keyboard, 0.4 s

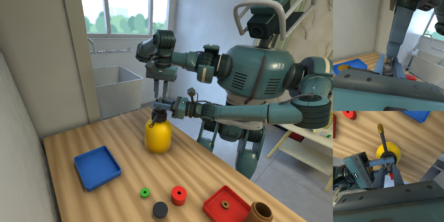R -6 264 585, -1 100 -1, -97 0 24, 22. L -15 300 588, -97 0 24, 24 0 97, 23. Base. Camera 534, 4 50 87, 100 -7 0

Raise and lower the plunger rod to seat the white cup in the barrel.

R> r2 x10 L> x6
